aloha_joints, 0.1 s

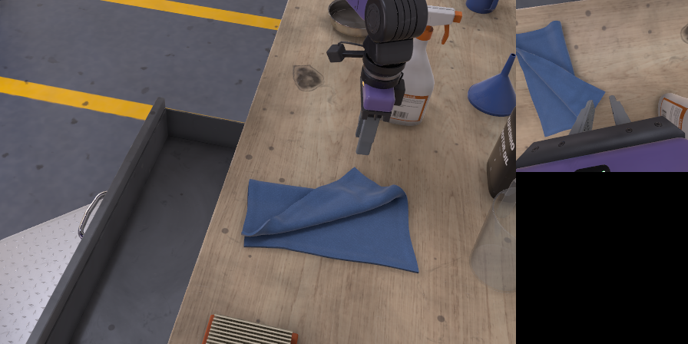R joints 27 92 85 79 89 95 112, 577 -542 245, 0 0 -100, 62 78 0, 34. Torso joints 387. Camera -37 -1061 972, 40 55 -73, 84 -54 6
[0.468, 1.610, 1.491, 1.381, 1.549, 1.654, 1.959, 0.31, 0.387]

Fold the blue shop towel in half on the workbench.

[0.467, 1.573, 1.522, 1.387, 1.578, 1.618, 1.924, 0.31, 0.387]
